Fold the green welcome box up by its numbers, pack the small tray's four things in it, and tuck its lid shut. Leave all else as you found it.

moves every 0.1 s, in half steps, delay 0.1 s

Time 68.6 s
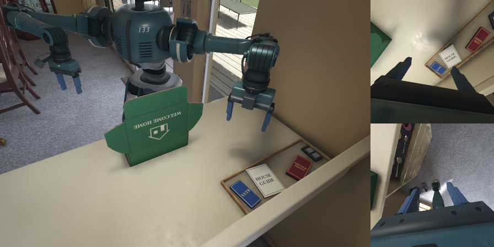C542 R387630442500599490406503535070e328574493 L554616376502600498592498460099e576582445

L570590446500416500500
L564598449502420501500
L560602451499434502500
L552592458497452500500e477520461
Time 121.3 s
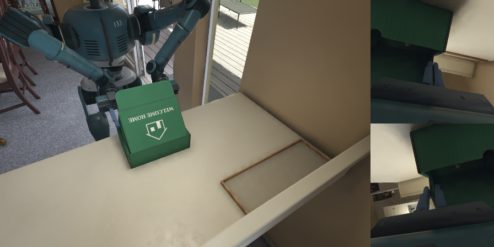C542 R448636396542541419589500546014e385557410 L495636419542540419589500546002e514556485

R488492514
R481488524
R479488527
R468492513511500506500
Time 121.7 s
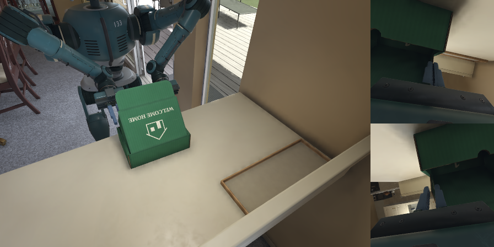C542 R444634400542541419589500546014e384556410 L495636419542540419589500546002e514556485

R445494484530500516500
R432488461537492529540e339474484
R443474449525470538540e326482498
R465458447511452542540
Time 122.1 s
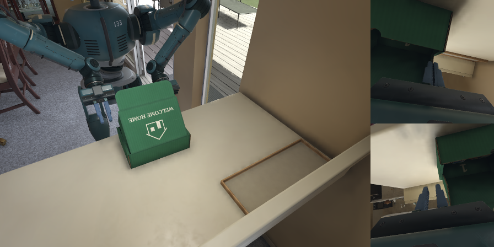C542 R434631395538561431586504551023e365551408 L495636419542541419589500546002e514556485

R486446454505448541540
R500440462502450538540
R512440470502454535532
R519444476503456533500e503470524
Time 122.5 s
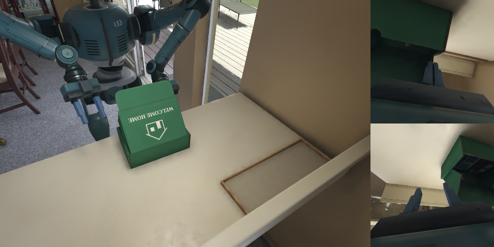C542 R431619386541575447558523578059e344542416 L495636419542541419589500546002e514556485

R525444479502456535500e501506494
R527440480502452538500e504534471
R533440486505448541500e526536464
R547448500504446543500e563518475
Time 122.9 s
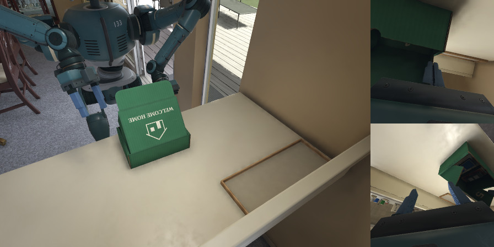C542 R436606381535585461522533592077e345541417 L495636419542541419589500546002e514556485

R565464519504442543500e595502488
R574484535504442543500
R576498545503446540500
R575504547502460530500
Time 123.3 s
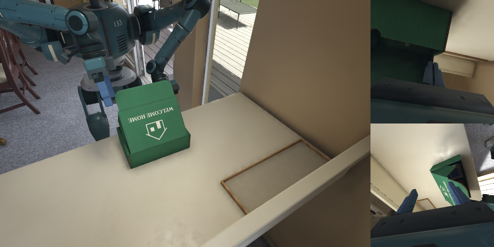C542 R450600386519595476473529592077e363543413 L495636419542541419589500546002e514556485

R576504545499476518500
R578504544499488506500
R569506541499496502500
R534512534
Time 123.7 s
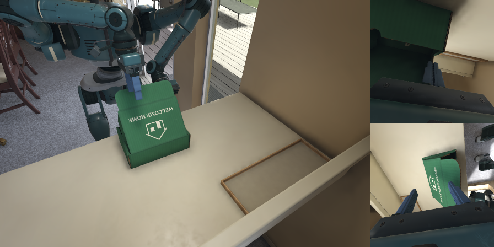C542 R467601396511597479455524586077e384545417 L495636419542541419589500546002e514556485

R502522526502500501500
R488528518508500502500e496502495
R490532515515500506500
R491538513518500509500
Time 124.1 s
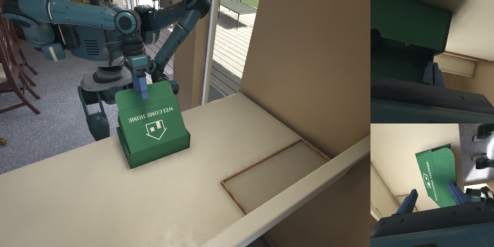C542 R468605402509598482455520587076e388546418 L495636419542540419589500546002e514556485

R492542514518500509500
R493546512518500509500 L501498498
R492546511518500509500
R494546511518500509500
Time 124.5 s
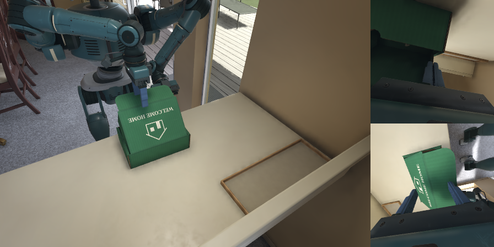C542 R466613404503600496454505589076e390551415 L495636419542540419589500546002e514556485

R495544509518500509500
R499544502518500509500
R503542495511500506491
R504536493490498497500
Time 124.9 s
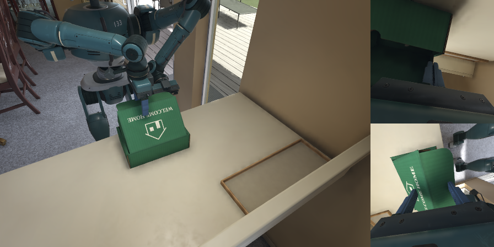C542 R466622405496599509455490589075e395560413 L495636418542540419589500546002e514556485

R503528490471498487480
R505522487462500482500
R505520487462500482490e478462511
R506518485464500483490e485462515
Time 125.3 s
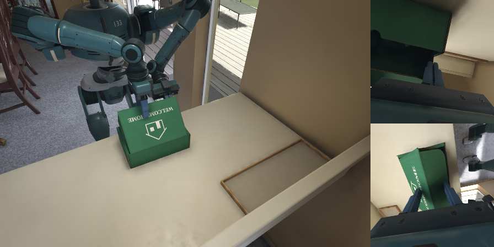C542 R467625403506599488455513588054e391556413 L495636419542541419589500546002e514556485

R506514485470500484490e491470513
R502512492484500491500
R500510496495498497497
hold
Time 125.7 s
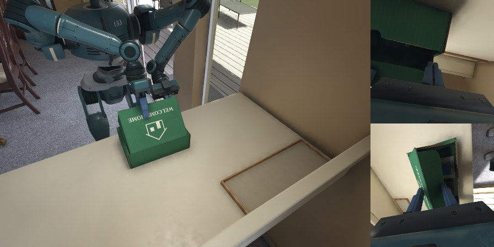C542 R468626401515594471457533584043e389549416 L495636419542542419589500546002e514556485

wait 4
L500496500
hold
R498508499501500503496
R498508499501500503509
hold
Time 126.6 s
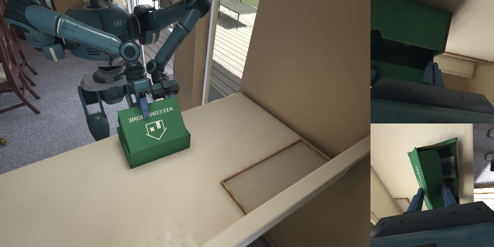C542 R468626401515594471457533584042e389549416 L495636419542542419589500546002e514555486

hold
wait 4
L500498500498500499512
hold
hold
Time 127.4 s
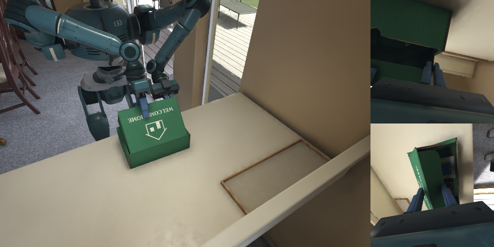C542 R468626401515594471456533584043e389549416 L495635419542541419589500546014e514555486

hold
L500500504
L496494516
L493488526e511502517
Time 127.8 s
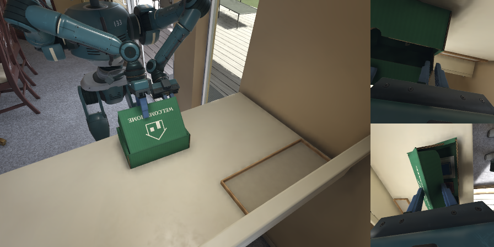C542 R468626401515594471456533584043e389549416 L495635419542541419589500546014e514555486

L490488531e515504519
R499508497498500499510 L503492533507498504500e522498535
R496516495493502496503 L538494534527498512500e548488596
R495524497488502493500 L567494536543498521526e560484646
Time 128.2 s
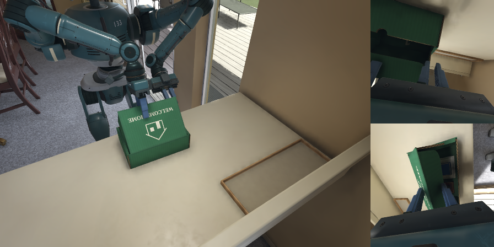C542 R468627401516594470457534583048e389549416 L495633426542545421589499546014e518555491

R495524504483502493500 L567482527548500526500e542484638
R493526510484500491500 L558474515546502525500e515482599
R492526511486500492500 L553468508545502522500e505488566
R492524511488500493500 L553470510545500522500e508504540
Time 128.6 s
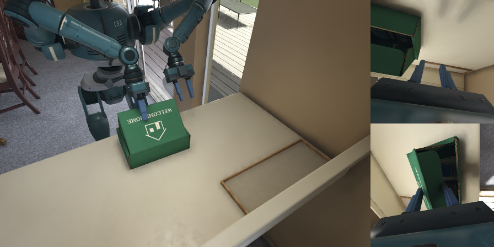C542 R467632402522588458460548578048e390546419 L510627432529578445589499546040e527551520

R492522514491500495500 L554468513545500522500e513518518
R491520516495500497500 L550468513542502523500e513524500
R491522516502500501500 L527482510528502515500e508516493
R491524516511500506514 L507496504
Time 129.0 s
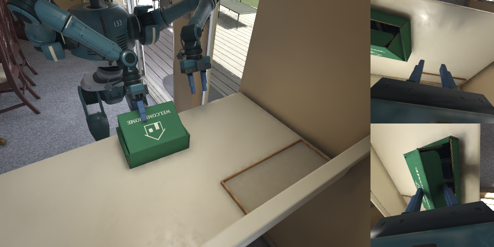C542 R465636405524585454461552576048e392545421 L520621434516594468589500545040e529555522

R489524521525500513500
R489522521533500518500
R491528516532500517500 L500502500502500501500
R493536512528500515500 L500500500
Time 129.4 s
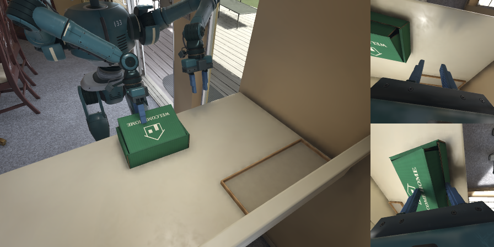C542 R463640409516594469458535584062e391549418 L520621434516594469589500545040e529555522

R496540507522500510500
R498538504513500505500
R499524502505500503500
hold
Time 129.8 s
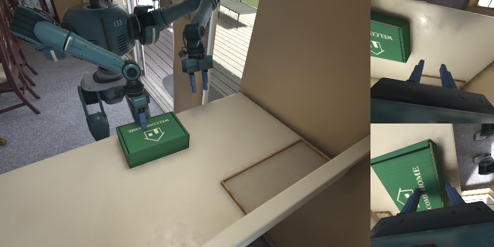C542 R463647410510598480456522587062e392557413 L520621434515594470589500545040e529555522

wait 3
L500502500
hold
L501502498
hold
hold
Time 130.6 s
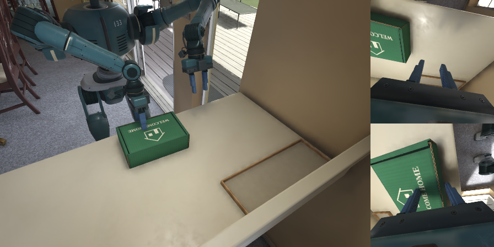C542 R463647410510597480456522587062e392557413 L520621434515594470589500545040e529555522

hold
R492464502504500500500
R481424501505500498500
R457412488e428452498
R431432477502498496500e411460493
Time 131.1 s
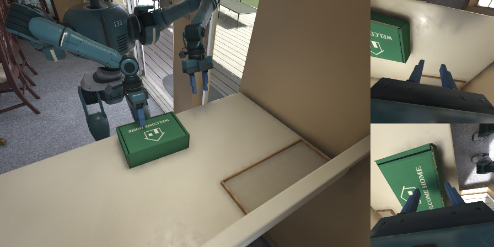C542 R460637410511598482456521587062e383551413 L520621434515594470589500545040e529555522

R414454465503498495500e396474487
R407468462e389488488
R405474461504500497500e390496493
R405474461504500497500
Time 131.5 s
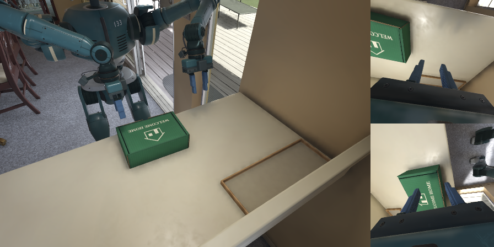C542 R444628404514598483456521587062e366547411 L520621434515594470589500545040e529555522

R405474461502500496500
R411476463502498496500
R444486477
R481496492
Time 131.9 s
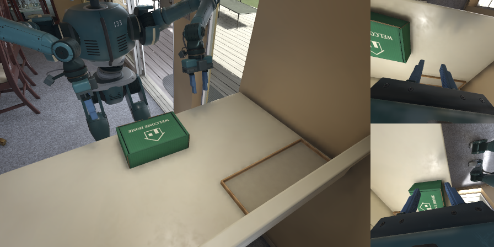C542 R424622395518597485456521587062e342549411 L520621434515594470589500545040e529555522

L502502501
hold
R500500500
hold
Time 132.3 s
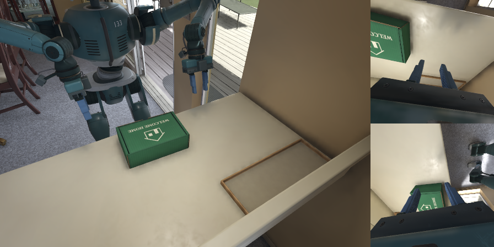C542 R422622394517597485456521587062e340550412 L520621434515594470589500545040e529555522

hold
hold
hold
hold
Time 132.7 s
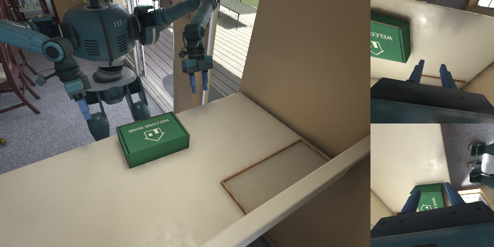C542 R422622394517597485456521587062e340550412 L520621434515594470589500545040e529555522

hold
hold
hold
hold
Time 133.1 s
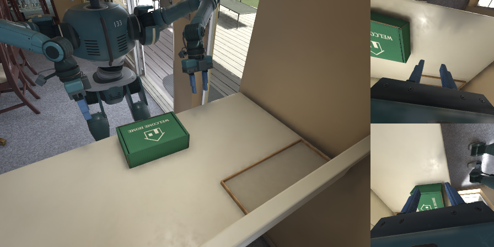C542 R422622394517597485456521587062e340550412 L520621434515594470589500545040e529555522

done
